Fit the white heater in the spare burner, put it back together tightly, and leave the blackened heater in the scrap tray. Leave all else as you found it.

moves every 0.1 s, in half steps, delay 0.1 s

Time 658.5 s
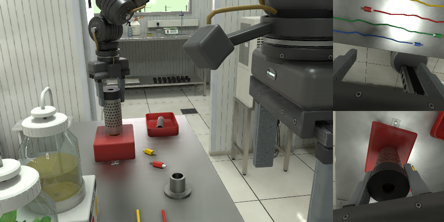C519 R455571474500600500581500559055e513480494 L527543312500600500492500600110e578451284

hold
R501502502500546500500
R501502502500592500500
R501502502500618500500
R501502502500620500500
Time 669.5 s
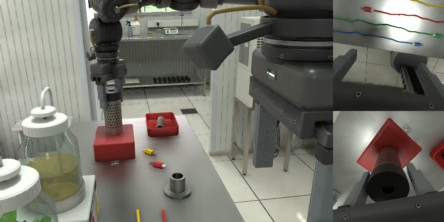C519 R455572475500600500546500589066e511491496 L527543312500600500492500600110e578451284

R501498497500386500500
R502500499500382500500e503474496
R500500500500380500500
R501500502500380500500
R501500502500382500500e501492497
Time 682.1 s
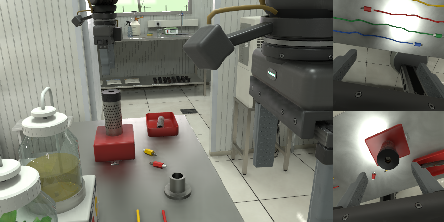C519 R455546474500600500501500600080e515470491 L527543312500600500492500600110e578451284

done
